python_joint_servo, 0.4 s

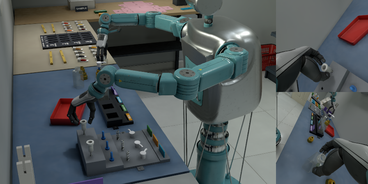R joints 81 79 -68 76 120 -76 -66, 477 -482 102, 0 0 -100, 52 85 0, 56, tips 15 12 124, 24 82 125, 7 83 125. L joints 97 31 -83 60 79 -58 10, 703 214 121, 0 0 -100, -94 34 0, 35, tips 15 -22 124, 24 -72 125, 7 -72 125. Torso joints 259. Base. Camera 861 1461 839, -26 -86 -43, -96 29 0
right.servo_j([1.406, 1.386, -1.196, 1.330, 2.087, -1.318, -1.153])
right.gripper.move(0.056)
right.move_thumb(0.015, 0.012, 0.124)
right.move_index(0.024, 0.082, 0.125)
right.move_middle(0.007, 0.083, 0.125)
left.servo_j([1.698, 0.541, -1.444, 1.045, 1.382, -1.008, 0.176])
left.gripper.move(0.035)
left.move_thumb(0.015, -0.022, 0.124)
left.move_index(0.024, -0.072, 0.125)
left.move_middle(0.007, -0.072, 0.125)
torso.move(0.259)
base.move(0.000, 0.000, 0.000)

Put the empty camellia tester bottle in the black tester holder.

right.servo_j([1.361, 1.383, -1.206, 1.326, 2.100, -1.271, -1.186])
left.move_thumb(0.015, -0.021, 0.124)
left.move_middle(0.007, -0.071, 0.125)
